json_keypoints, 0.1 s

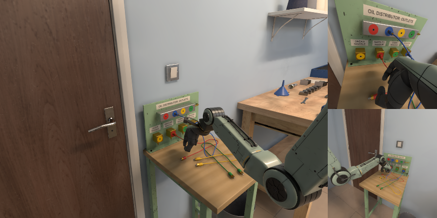R 569 374 49, -12 36 -93, 98 19 -5, 10, tips 22 36 129, 23 77 131, 8 53 89, -13 48 80. Base. Camera -248 296 546, 92 20 -33, 20 -98 -4
{"arm": {"points": [583.1, 330.4, 160.2, 554.0, 370.7, 49.9, 583.4, 376.5, 48.4], "thumb": [21.9, 35.7, 129.0], "index": [23.4, 76.9, 130.6], "middle": [8.3, 52.8, 89.0], "ring": [-13.4, 48.1, 79.8]}, "base": [0.0, 0.0, 0.000]}

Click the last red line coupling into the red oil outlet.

{"arm": {"points": [583.1, 321.6, 148.0, 550.1, 357.4, 37.4, 577.6, 368.6, 36.7], "thumb": [22.0, 35.7, 129.1], "index": [23.2, 76.4, 130.2], "middle": [8.3, 52.9, 89.2], "ring": [-13.4, 48.1, 79.9]}, "base": [-0.1, 0.0, 0.000]}
